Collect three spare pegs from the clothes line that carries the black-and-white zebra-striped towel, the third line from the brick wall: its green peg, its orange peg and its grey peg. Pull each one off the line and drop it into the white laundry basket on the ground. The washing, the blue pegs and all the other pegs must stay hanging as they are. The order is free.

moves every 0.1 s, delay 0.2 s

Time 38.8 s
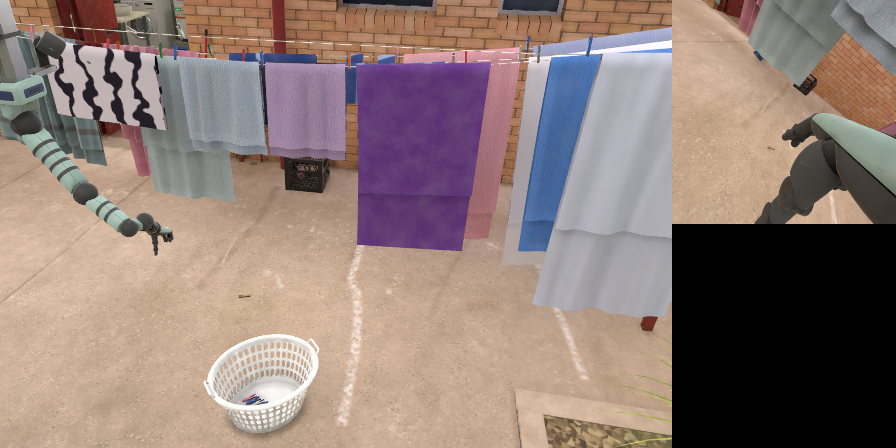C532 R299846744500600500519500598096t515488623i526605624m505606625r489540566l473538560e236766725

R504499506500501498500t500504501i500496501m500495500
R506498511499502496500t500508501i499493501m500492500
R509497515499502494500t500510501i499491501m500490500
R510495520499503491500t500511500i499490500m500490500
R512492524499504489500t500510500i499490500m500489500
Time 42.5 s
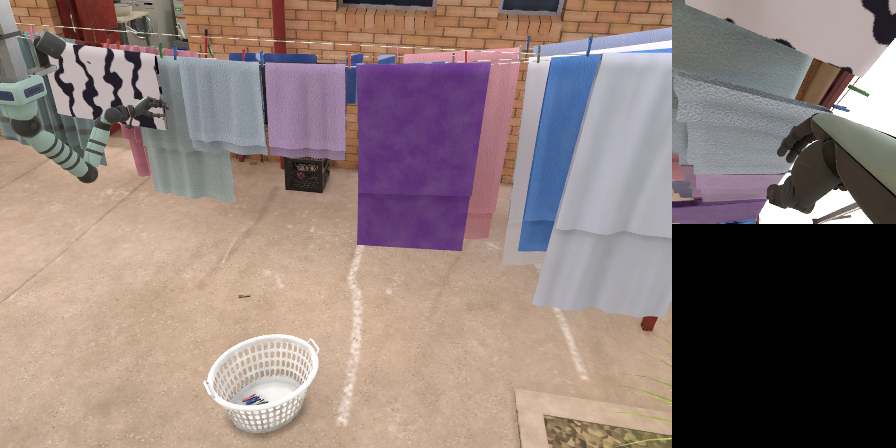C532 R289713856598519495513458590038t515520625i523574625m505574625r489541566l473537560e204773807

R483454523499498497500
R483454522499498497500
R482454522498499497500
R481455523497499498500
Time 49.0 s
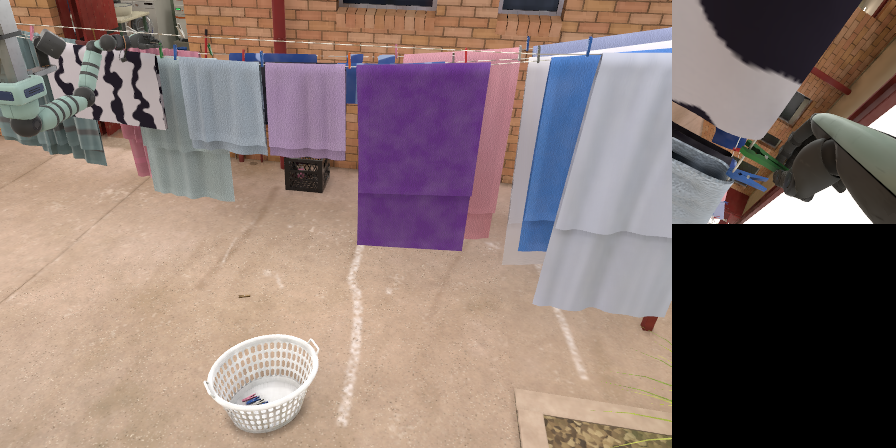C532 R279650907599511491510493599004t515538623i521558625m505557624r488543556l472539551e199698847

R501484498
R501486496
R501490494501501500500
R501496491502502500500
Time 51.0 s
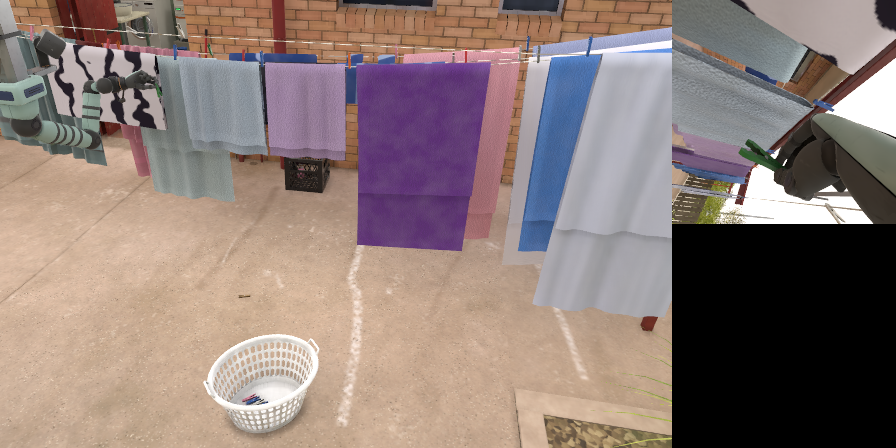C532 R284692855592514463539469587001t514540623i521557624m505555624r488543556l472540551e200752830

R501545470503505502500t504521491i499486494m500492496
R501544470503505503500
R500544470503505503500
R500545471502505503500
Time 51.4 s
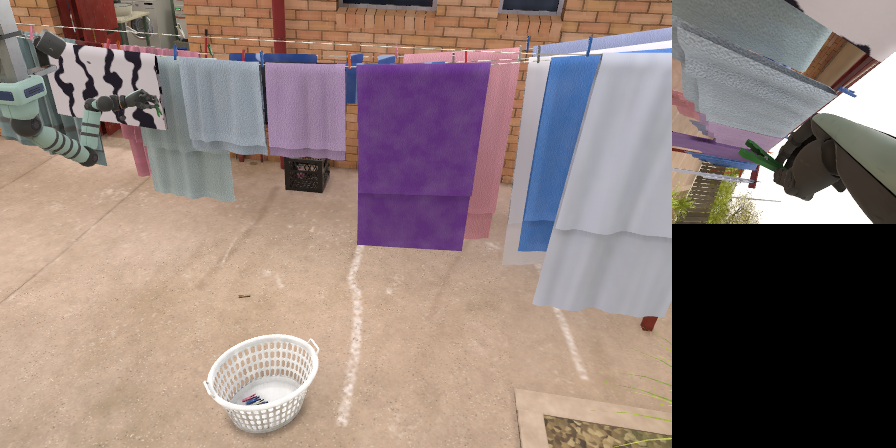C532 R284712841589518457547466582002t514539623i521557624m505555624r488543555l472540551e198768816

R500544470502505504500
R499544469502505504500
R499544469502505504500
R498543469502505505500
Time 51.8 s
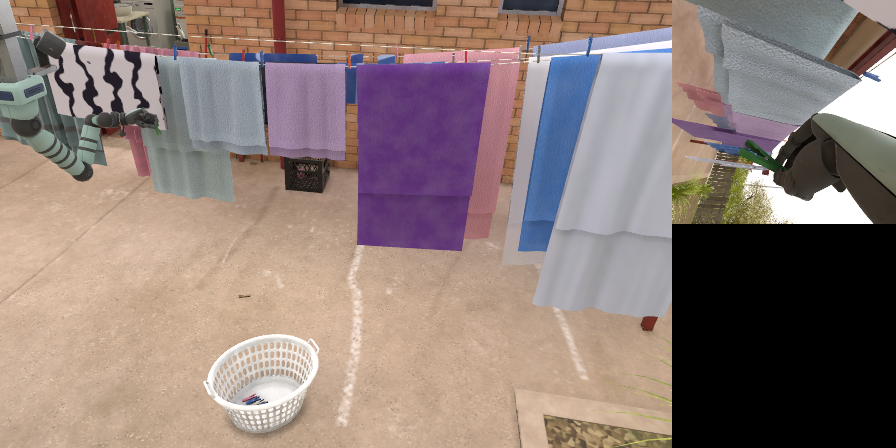C532 R284732827584524452554466577002t514539623i521557624m505555624r488543555l472540551e194780800

R499543469502505505500
R498543469502505505500
R497543468502505505500
R497542468502505505500
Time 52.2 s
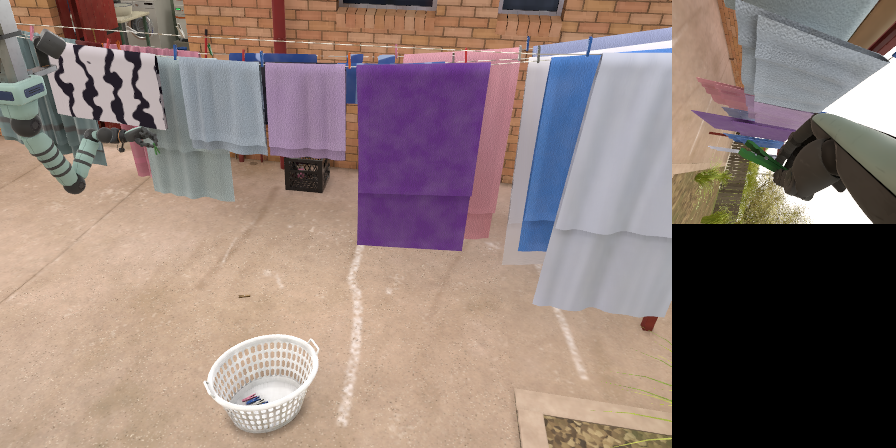C532 R283752813578531446562468572002t514539623i521557624m505555624r488543555l472540551e189788783

R496542467502505505500
R495542467502505505500
R495542468502506505500
R495542468502506506500
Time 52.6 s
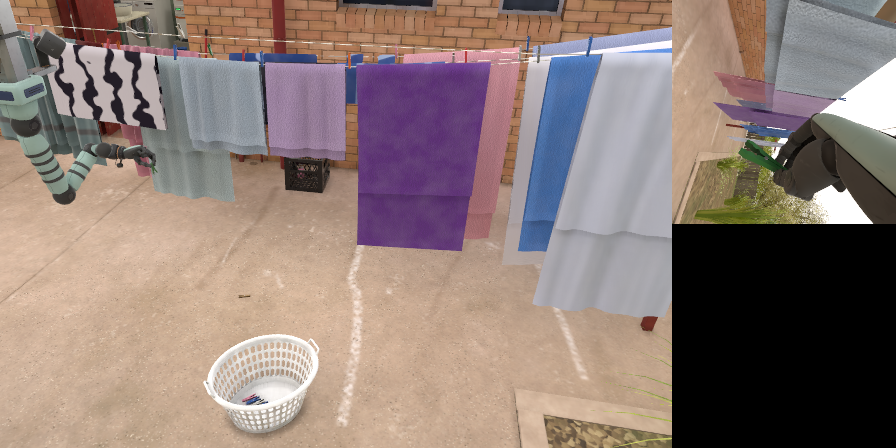C532 R282771798572539442569471566002t514539623i521557624m505555624r488543555l472540551e183792767

R494542468502506506500
R493542467503506505500
R492541468503506505500
R492541468502506506500
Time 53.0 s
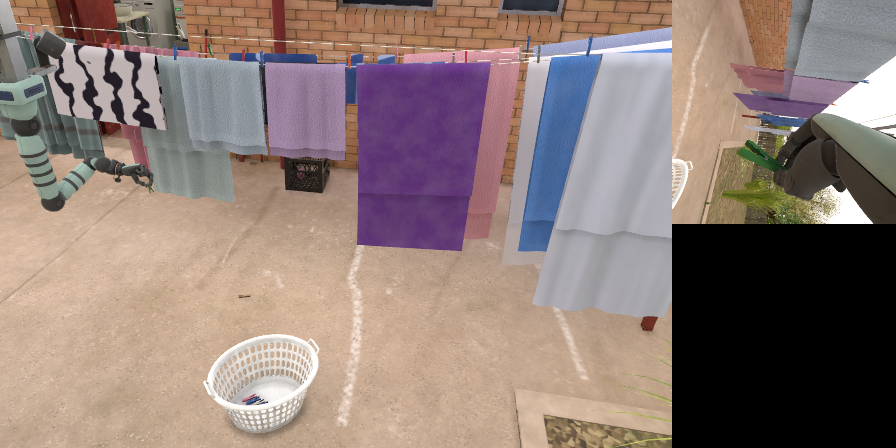C532 R279790783562547437577475558002t514539623i521557624m505555624r488543555l472540551e176793754

R492542468502506506500
R491542468502506505500m500493497r500500501
R490541468502506505500
R489540468503507506500
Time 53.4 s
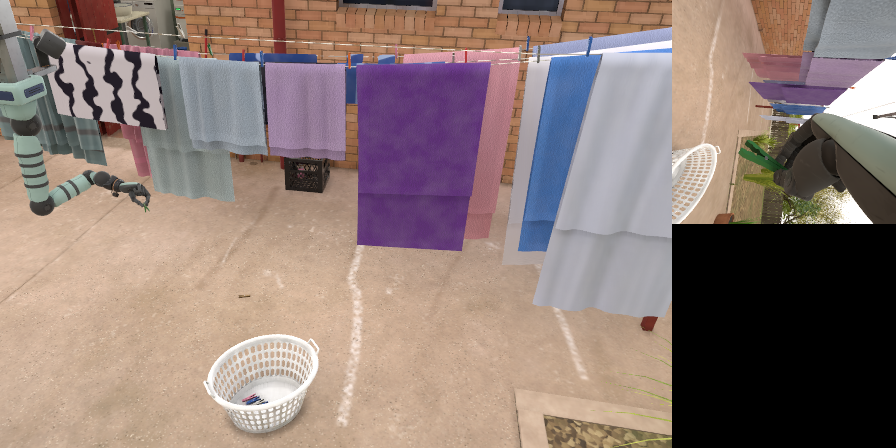C532 R275809769552553433584480550002t514539623i521557624m505556624r488543555l472540551e169792744

R489540468503507506500
R488540468502507505500
R487540467502508505500
R486540467502508506500
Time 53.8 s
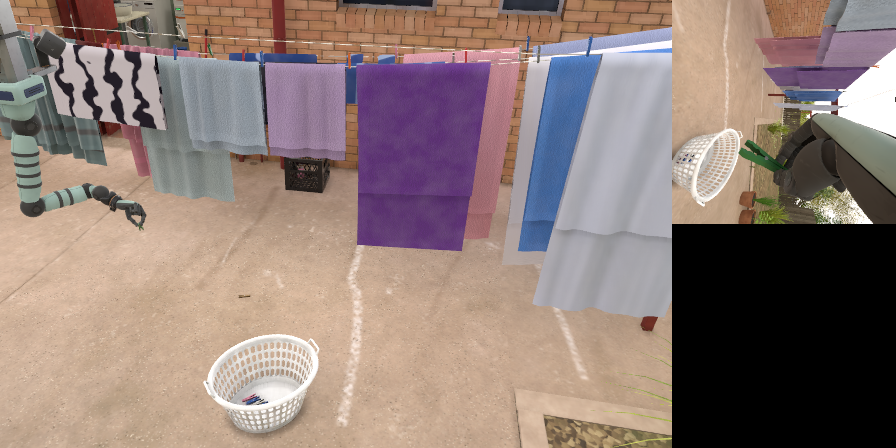C532 R270828754540560430591486540003t514539623i521557625m505556624r488544556l472540551e162791740

R486539468501508506500t505524490i499485494m500491496
R485539468501508506500t505527487i499483492m500489494
R485539468502509505500t506530485i498481492m500488494
R484540468502509505500t506531484i498480491
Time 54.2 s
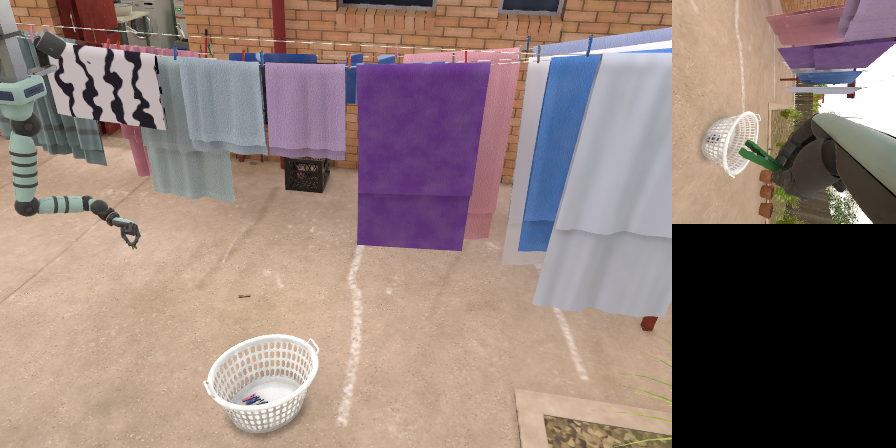C532 R263846739525564427596494528002t515539623i521557625m505555624r488544556l472540551e157790741

R484540468502509506500t506532484i498480491m500487494
R483539469503509506500
R483539470503509505500
R483541470503509505500
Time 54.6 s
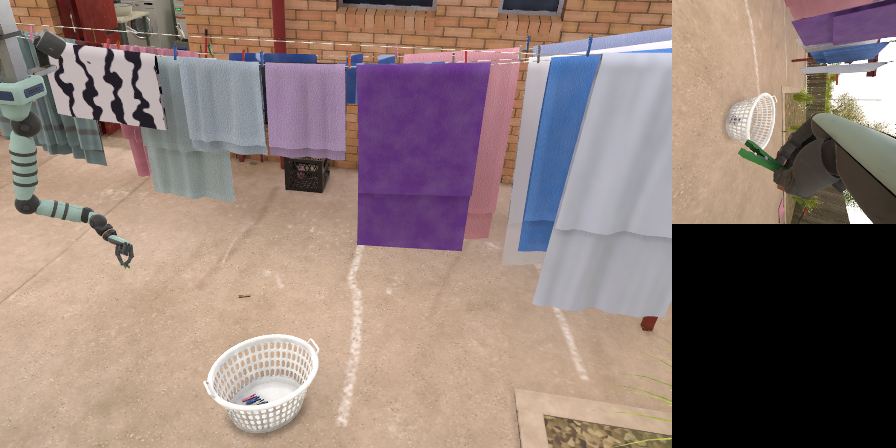C532 R255864725509568427599501513001t515540623i521556625m505555624r488544556l472540551e156790747

R483541471503508506500
R483540471503508506500
R482541471504509505500
R482541471504509505500
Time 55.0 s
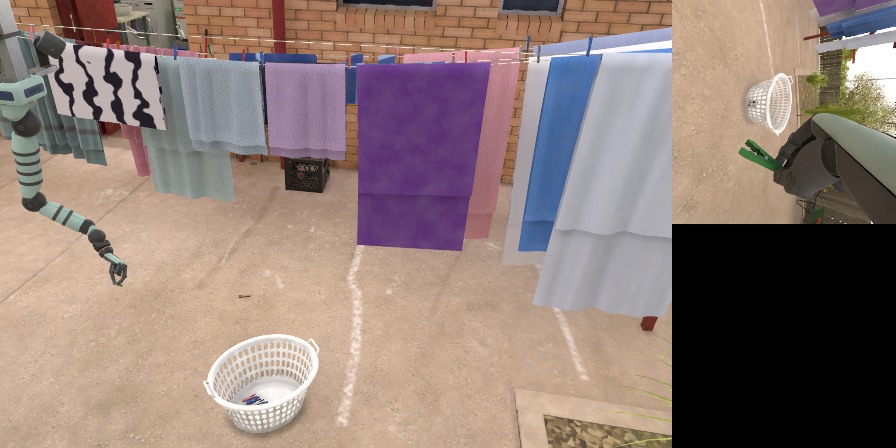C532 R247882711493571430600510500001t515540623i521556625m505555625r488544556l472540551e161792754

R482540471505508505500
R482537473505508505500
R481533475505508504500
R484525480504506503500
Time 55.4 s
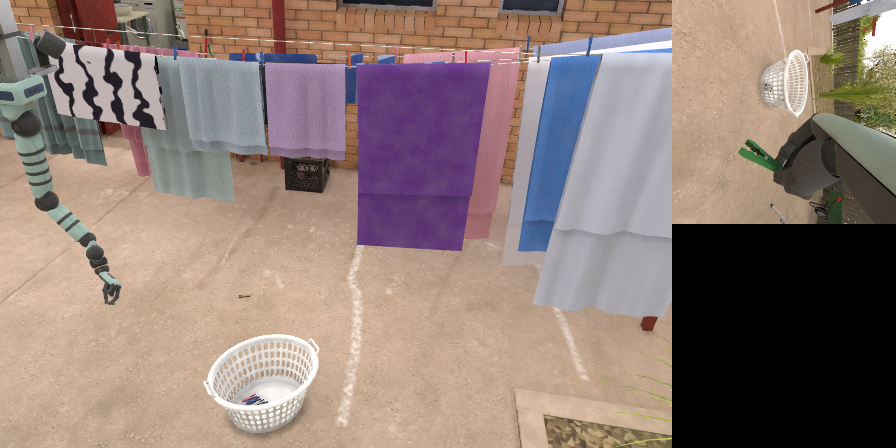C532 R239900699479574437598518488001t515540623i521556625m505555625r488544556l472540551e175793756

R486518484503504503500
R490512490503503502500
R494507494502502501500t505525488i499483492m500490495r500500499
R497504498t505522491i499484493m500492496
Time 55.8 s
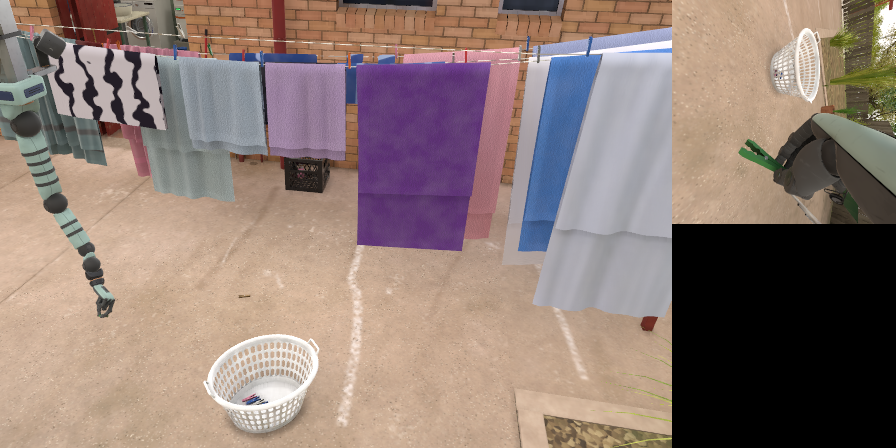C532 R232909692472577442596522482001t515540623i521556625m505555625r488544556l472540551e185793751

hold
hold
hold
hold
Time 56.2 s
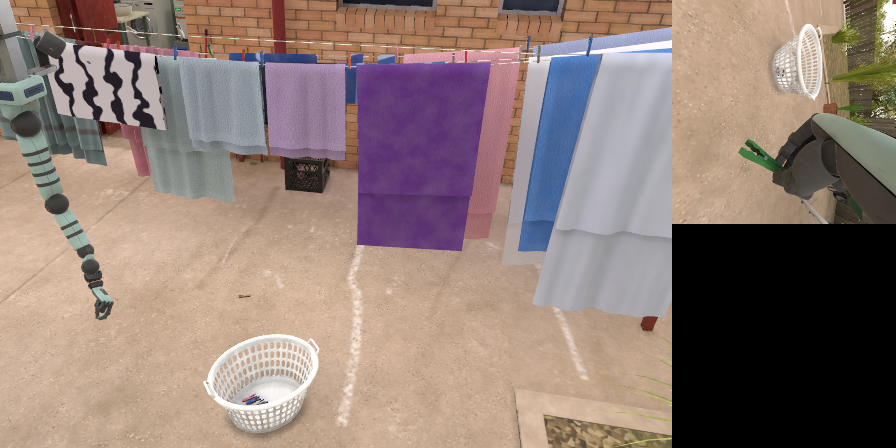C532 R232910691471577443596523482003t515538624i521556625m505555625r488543555l472540551e186793750

hold
B500497500
B500492500
Rt504524489i499485493m500493496r500500501 B500486500
R502499499 B500481500
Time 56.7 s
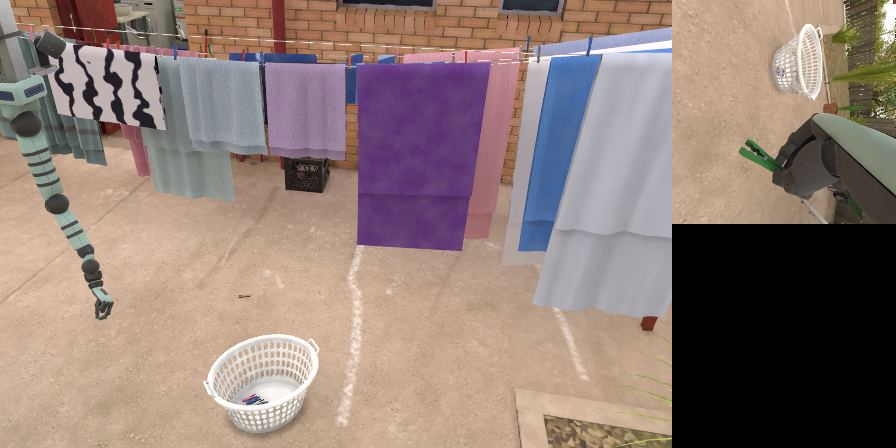C532 R233910691471577443596523482003t515538624i521556625m505555625r488543555l472540551e188793749

B500475500
B500470500
B501465500
B501460500
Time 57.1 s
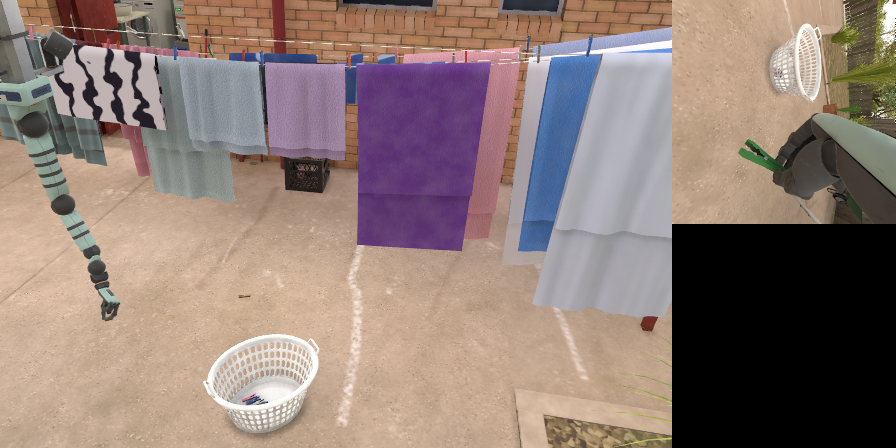C532 R243910689471577443596523482002t515539624i521556624m505555624r488543556l472540551e198793747

B501456499
B501452499
B501447500
B501443500
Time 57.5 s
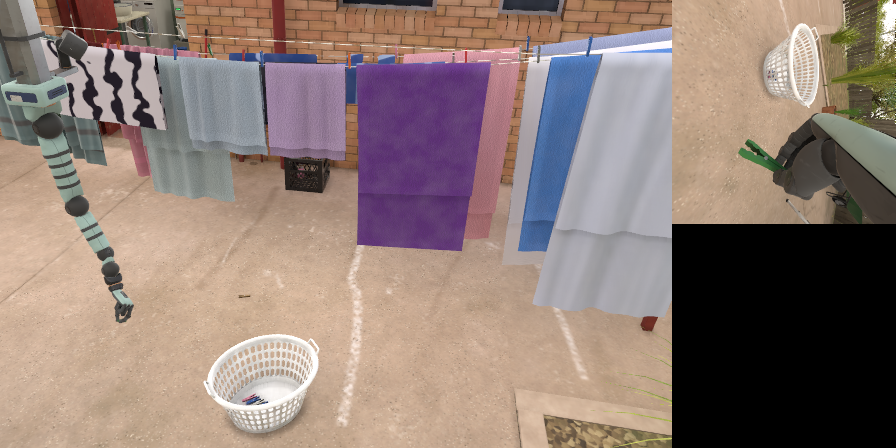C532 R262910685471577443596523482002t515539624i521556624m505555624r488543556l472540551e217793744

B501440500
B501438500
B501435499
B501432499
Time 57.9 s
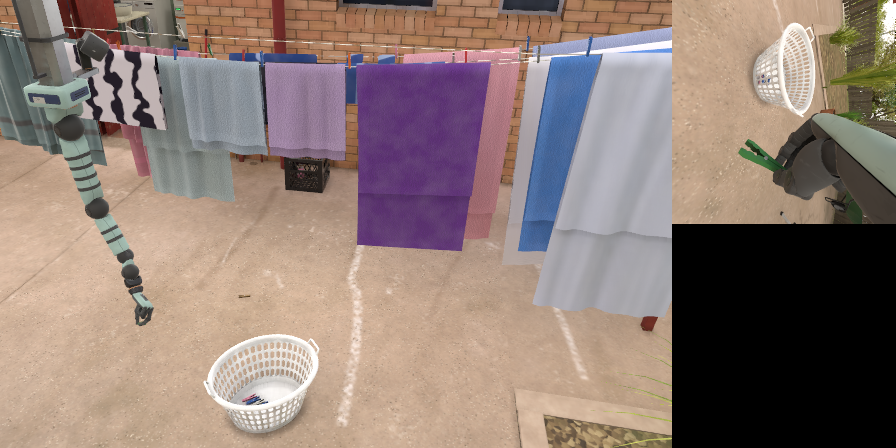C532 R288910681471577443596523482002t515539624i521556624m505555624r488543556l472540551e243793739

B501430500
B501429500
B501428500
B501428499
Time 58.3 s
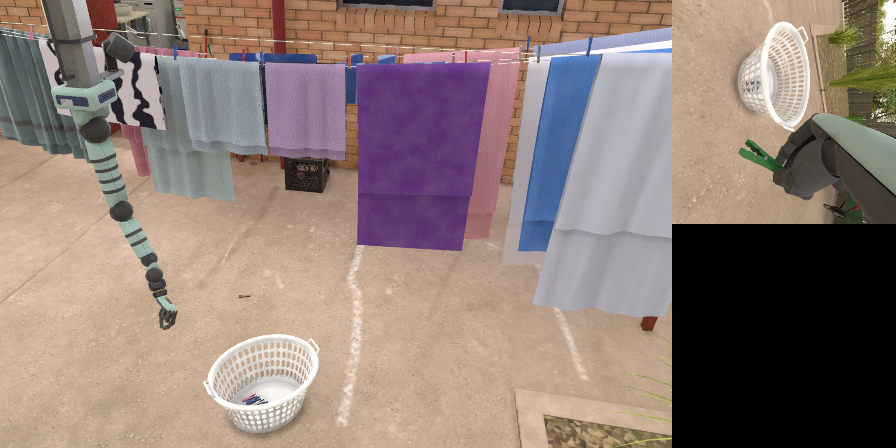C532 R319910675471577443596523482002t515539624i521556624m505555624r488543556l472540551e273793734

B501427499
B501428500
B501429500
B501430500
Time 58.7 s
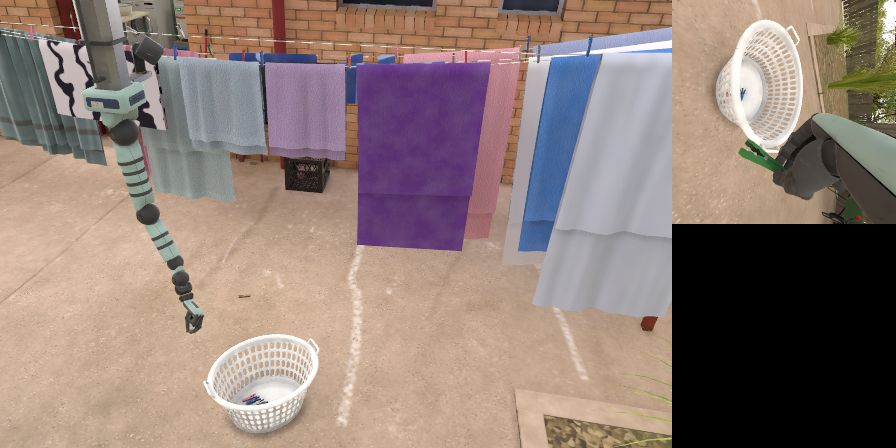C532 R350910669471577443596523481002t515539624i521556624m505555624r488543556l472540551e305793728

B501431499
B501433499
B501436500
B501439500
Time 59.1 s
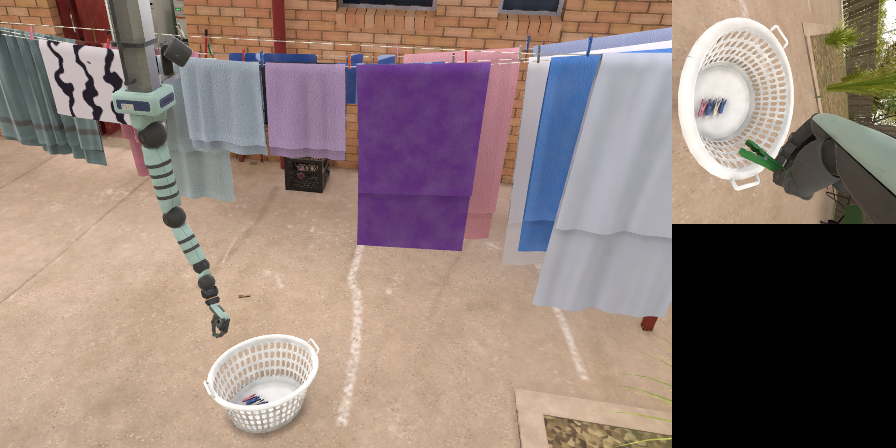C532 R381910663471577443596523481002t515539624i521556624m505555624r488543556l472540551e335793722

Rt503523490i499484493m500493497 B501442500
B501445500
B501449500
B501453499
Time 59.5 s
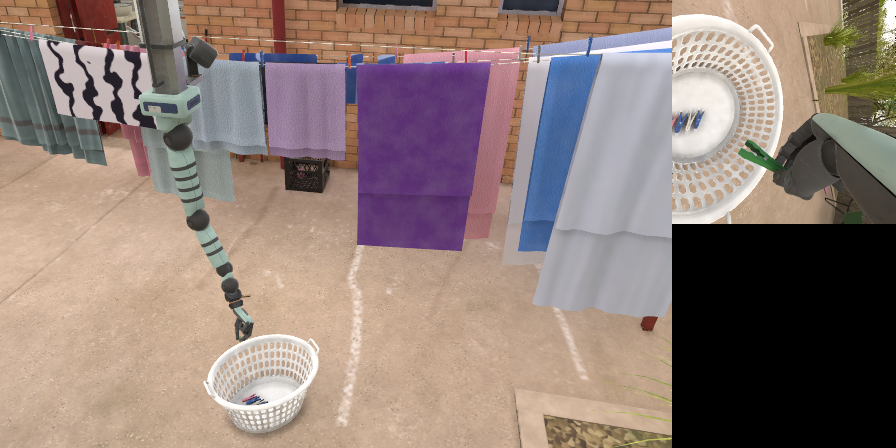C532 R406910658471577443596523481002t514539624i521556624m505555625r488543556l472540551e361793717

B501458499
B500463500
B500468500
B500473500
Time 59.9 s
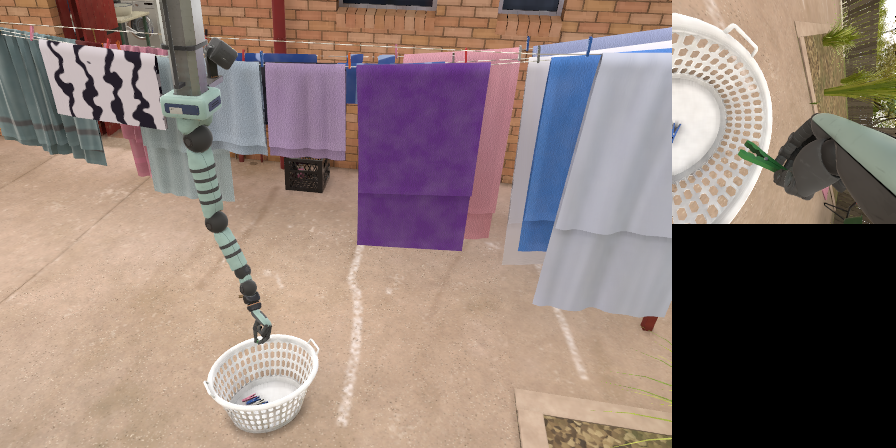C532 R425910655470577443596523481002t514539624i521556624m505556625r488543556l472540551e380793714

B501478500
B501483500
B500489500
B500494500
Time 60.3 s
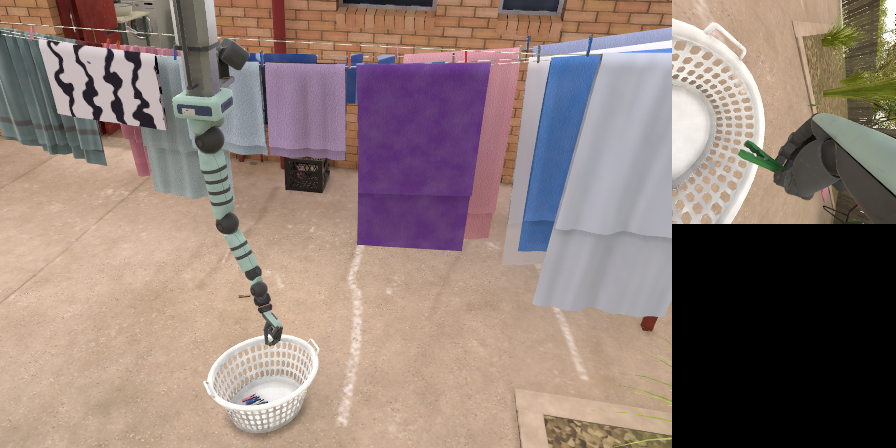C532 R435910653470577443596523481002t514539624i521556624m505556625r488543556l472540551e390793712

hold
hold
Rt505523490
hold
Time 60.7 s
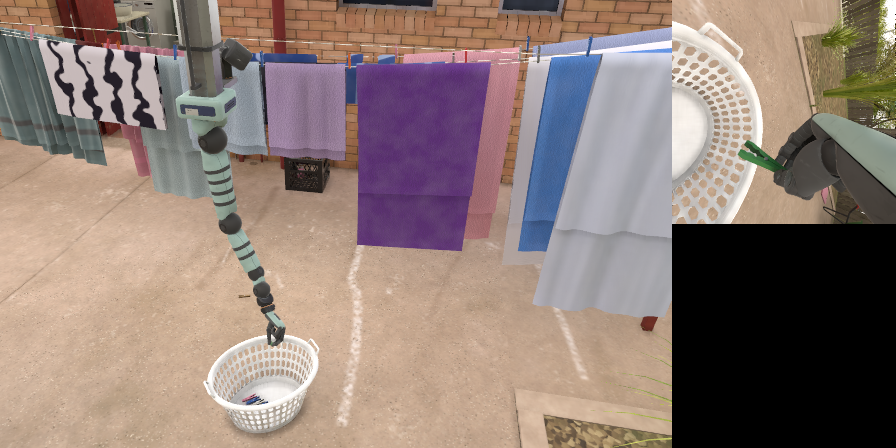C532 R436910653470577443595523481002t514539624i521556624m505556625r488543556l472540551e392793711

hold
Rt503516494i499489496m500494498
Rt501505499i500497499m500498500
Rt500501500i500500499m500500499
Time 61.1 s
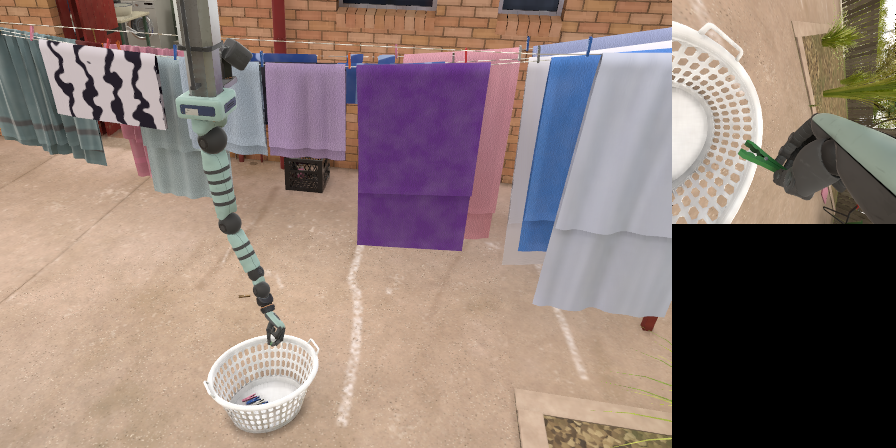C532 R436910653470577443595523481003t514538624i521557625m505556625r488543556l472540551e391793711

Rt500503499i500499500
Ri500499499m500497498
Rt500505498i500499499m500498499
Rt500503498i500501499m500500499
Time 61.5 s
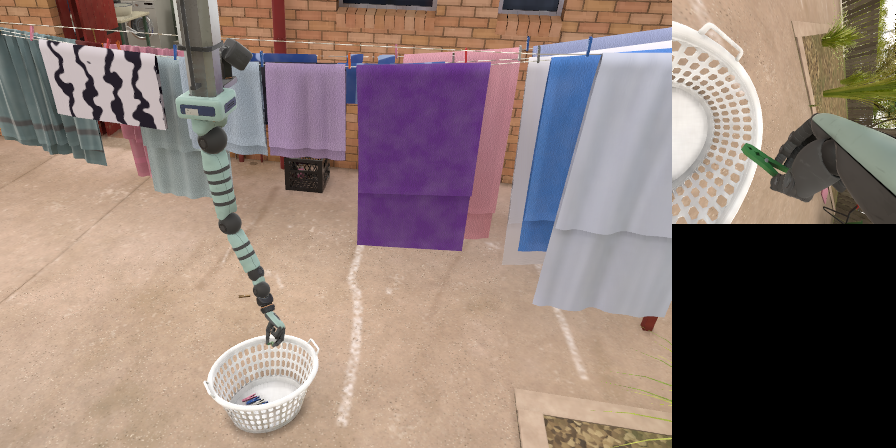C532 R436910653470577443596523481014t514531625i522560625m505560626r488543556l472540551e392793711

Rt500499498i501506500m500504499r500498503l500499503
Rt500494498i501511500m500509498r500499505l500499504
Rt500489499i501514500m500513499r500499505l500499504
Rt501490500i501509500m500509500r500499505l500499505
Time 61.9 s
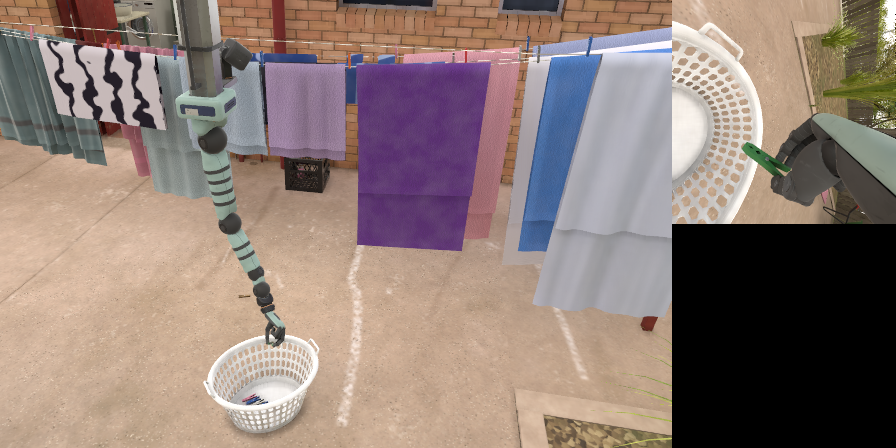C532 R436910653470577443596523481020t514530623i522566625m505565625r488542559l473539553e392793711

Rt501494501i500503500m500504501r500499504
Rr500498504l500499503
Rt500500501
hold
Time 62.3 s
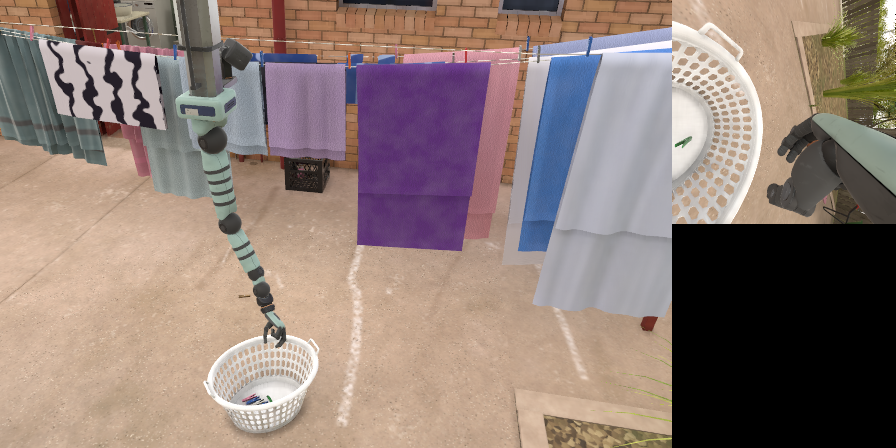C532 R436910653470577443596523481039t515520624i523574625m505574625r489541565l473538558e392793711

hold
hold
hold
hold
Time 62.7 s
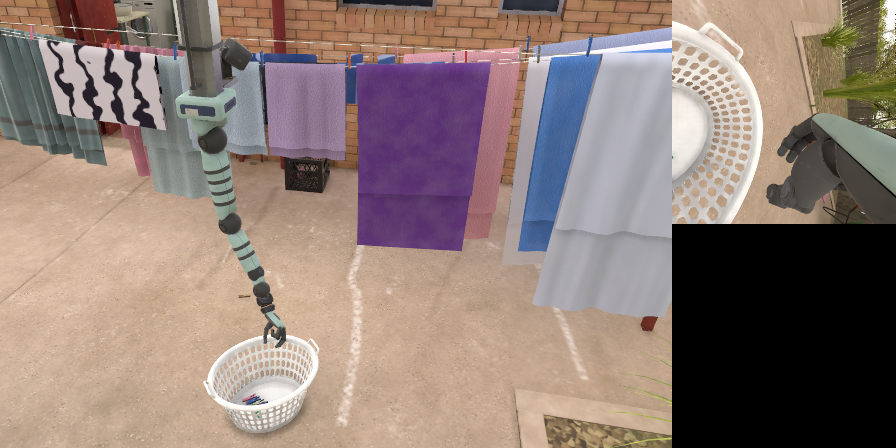C532 R436910653470577443596523481038t515520625i523574625m505574625r489540566l473538559e392793711

hold
hold
R502497502
R505494505499499499500
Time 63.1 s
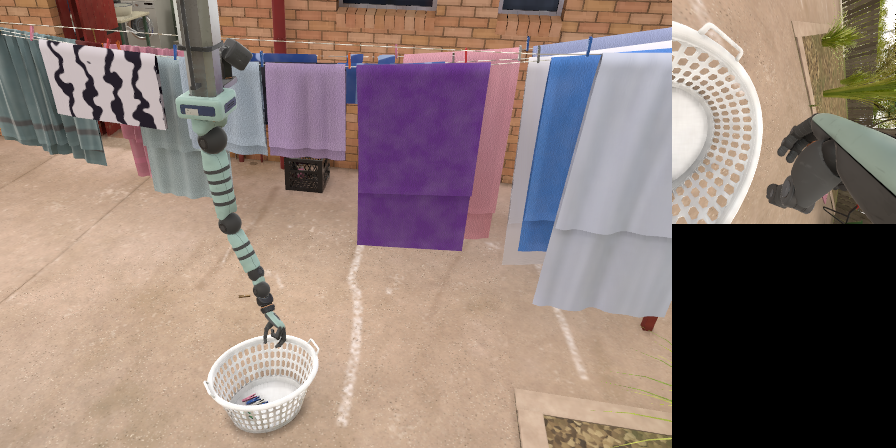C532 R436910653470577443596523481038t515520625i523574625m505574625r489540566l473538559e392793711

R507490509498497499500
R510485513497496498500
R515478518496495497500
R518471522496493497500
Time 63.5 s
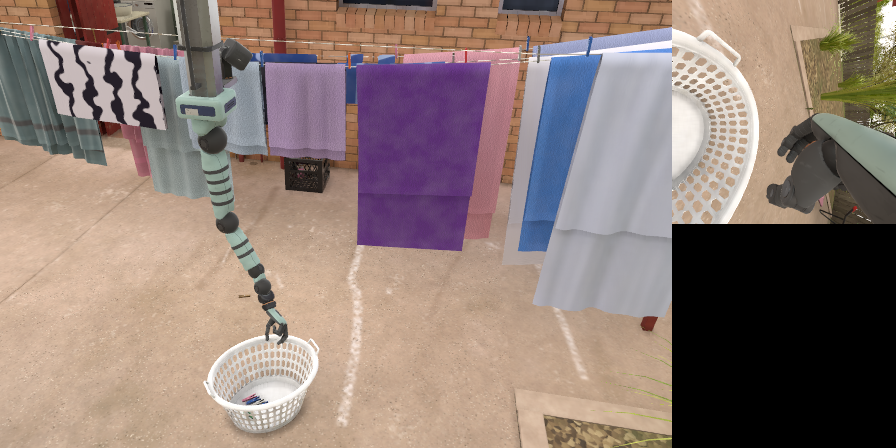C532 R440905656474576440597521484038t515520625i523574625m505574625r489540566l473538559e386793715

R519464525495492496500
R519461526495492495500
R519460527496492495500
R519459527496491495500
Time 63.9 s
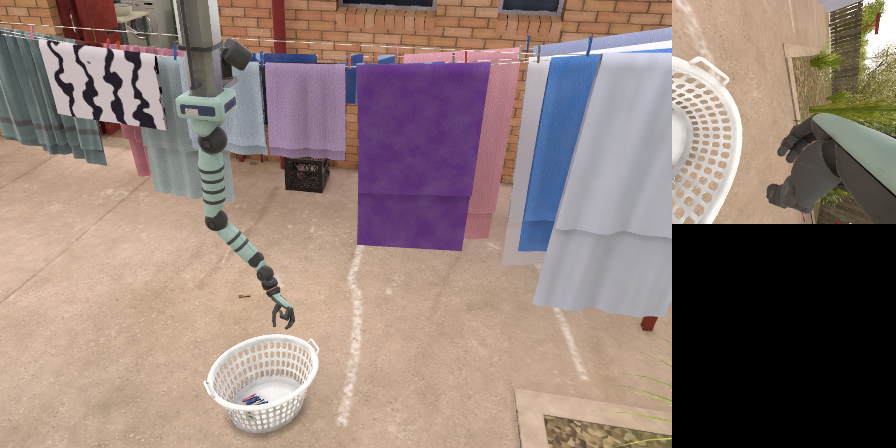C532 R448890667486573433599514494038t515520625i523574625m505574625r489540566l473538559e372793718

R519459527496491495500
R518459528496491495500
R519459529496491495500
R518460529497492495500
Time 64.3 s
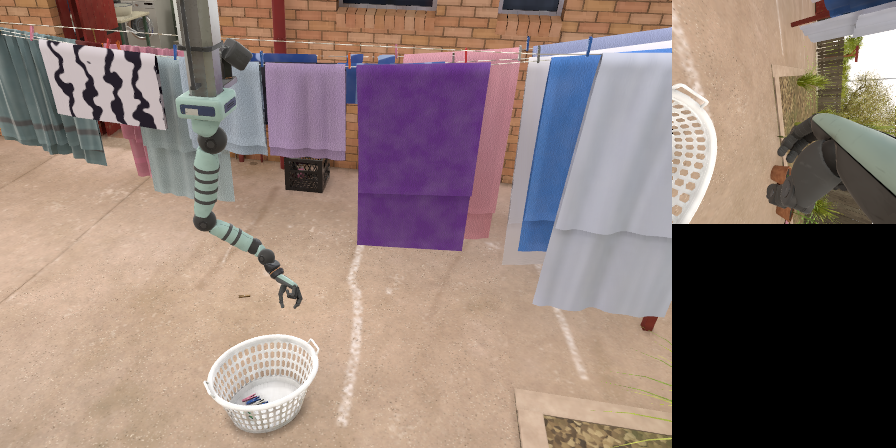C532 R457871679501570428600506507038t515520625i523574625m505574625r489540566l473538559e362791713

R518460529498492494500
R518461529498491495500
R517461530497491495500
R518460531498492495500
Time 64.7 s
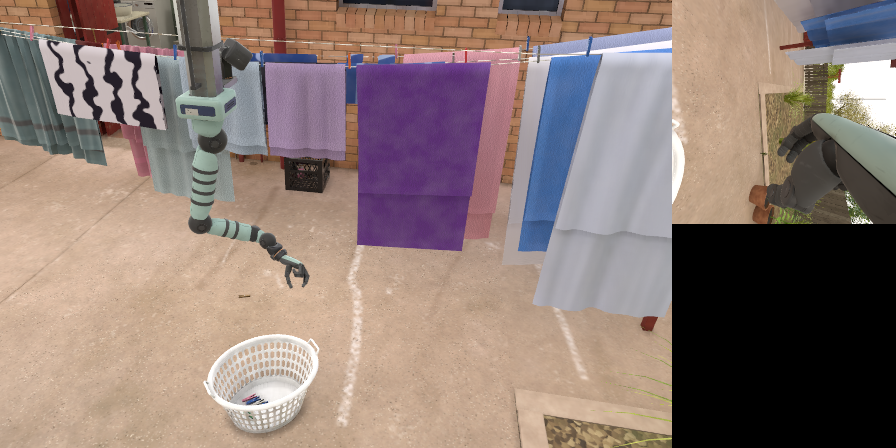C532 R465853692516566427598498520038t515520625i523574625m505574625r489540566l473538559e360790707

R517460530498492495500
R516461530498492495500
R515461530498492494500
R515460531498492494500
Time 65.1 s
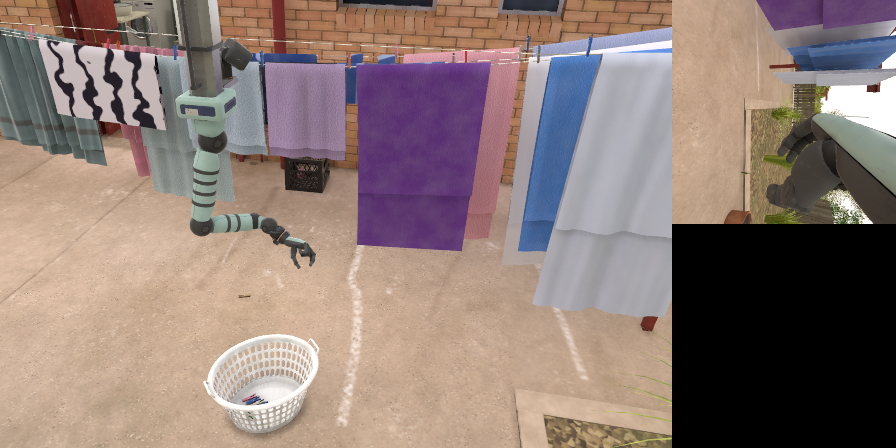C532 R473835706530562428594491532038t515520625i523574625m505574625r489540566l473538559e364791703

R514460531498493495500
R514460531498493495500
R513459530498493495500
R512459530498493495500
